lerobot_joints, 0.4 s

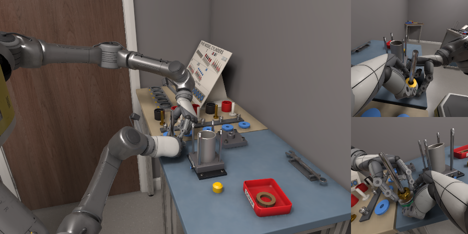R joints 28 22 -55 110 -10 -60 118, 619 51 16, 31 75 -59, 92 -38 0, 27, tips 14 20 134, 17 77 135, 7 48 68, -11 47 60. L joints 69 43 -68 80 128 -61 -19, 621 55 51, -56 -25 -79, -40 91 0, 20, tips 14 -25 135, 16 -73 136, 7 -49 68, -11 -46 60. Torso joints 651. Base. Camera 444 -740 500, 21 89 -42, 97 -24 -2
{"right_j1.pos": 27.7, "right_j2.pos": 21.8, "right_j3.pos": -55.0, "right_j4.pos": 109.7, "right_j5.pos": -9.6, "right_j6.pos": -59.6, "right_j7.pos": 118.1, "right_grip.pos": 26, "right_thumb_x.pos": 13.5, "right_thumb_y.pos": 19.9, "right_thumb_z.pos": 133.9, "right_index_x.pos": 16.8, "right_index_y.pos": 77.3, "right_index_z.pos": 135.3, "right_middle_x.pos": 7.2, "right_middle_y.pos": 48.4, "right_middle_z.pos": 67.5, "right_ring_x.pos": -10.6, "right_ring_y.pos": 46.8, "right_ring_z.pos": 60.3, "left_j1.pos": 69.3, "left_j2.pos": 43.2, "left_j3.pos": -68.0, "left_j4.pos": 79.5, "left_j5.pos": 128.1, "left_j6.pos": -61.2, "left_j7.pos": -19.2, "left_grip.pos": 19, "left_thumb_x.pos": 14.3, "left_thumb_y.pos": -25.1, "left_thumb_z.pos": 135.0, "left_index_x.pos": 16.5, "left_index_y.pos": -73.5, "left_index_z.pos": 135.8, "left_middle_x.pos": 7.3, "left_middle_y.pos": -48.6, "left_middle_z.pos": 67.5, "left_ring_x.pos": -10.7, "left_ring_y.pos": -46.5, "left_ring_z.pos": 60.4, "t1.pos": 650.9, "forward.pos": 0.0, "left.pos": 0.0, "turn_left.pos": 0.0}

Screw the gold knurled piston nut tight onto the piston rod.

{"right_j1.pos": 27.6, "right_j2.pos": 21.8, "right_j3.pos": -55.1, "right_j4.pos": 109.5, "right_j5.pos": -9.7, "right_j6.pos": -59.4, "right_j7.pos": 118.1, "right_grip.pos": 11, "right_thumb_x.pos": 15.6, "right_thumb_y.pos": 46.0, "right_thumb_z.pos": 127.8, "right_index_x.pos": 20.2, "right_index_y.pos": 50.9, "right_index_z.pos": 127.3, "right_middle_x.pos": 7.2, "right_middle_y.pos": 48.4, "right_middle_z.pos": 67.4, "right_ring_x.pos": -10.6, "right_ring_y.pos": 46.9, "right_ring_z.pos": 60.3, "left_j1.pos": 69.1, "left_j2.pos": 50.8, "left_j3.pos": -73.6, "left_j4.pos": 93.4, "left_j5.pos": 120.9, "left_j6.pos": -42.1, "left_j7.pos": -0.8, "left_grip.pos": 23, "left_thumb_x.pos": 13.2, "left_thumb_y.pos": -20.0, "left_thumb_z.pos": 134.6, "left_index_x.pos": 16.5, "left_index_y.pos": -78.7, "left_index_z.pos": 135.8, "left_middle_x.pos": 7.3, "left_middle_y.pos": -48.1, "left_middle_z.pos": 68.0, "left_ring_x.pos": -10.7, "left_ring_y.pos": -46.6, "left_ring_z.pos": 60.4, "t1.pos": 650.7, "forward.pos": 0.0, "left.pos": 0.1, "turn_left.pos": 0.0}
